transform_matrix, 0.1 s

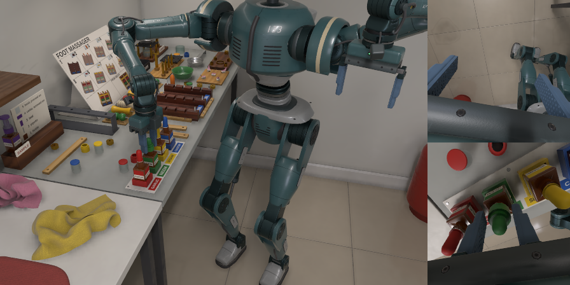R 457 -177 97, 0 0 -100, -100 -10 0, 37. L 305 396 373, 0 0 -100, 0 -100 0, 110. Base. Camera 1174 567 753, -70 -48 -53, -57 82 1
right matrix: 0.098 -0.995 0.002 0.457 -0.995 -0.098 -0.003 -0.177 0.003 -0.002 -1.000 0.097; gripper: 0.037
left matrix: 1.000 0.001 0.000 0.305 0.001 -1.000 0.001 0.396 0.000 -0.001 -1.000 0.373; gripper: 0.110
base: 0.000 0.000 0.000

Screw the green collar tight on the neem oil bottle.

right matrix: 0.554 -0.833 0.003 0.457 -0.833 -0.554 -0.002 -0.177 0.003 -0.001 -1.000 0.098
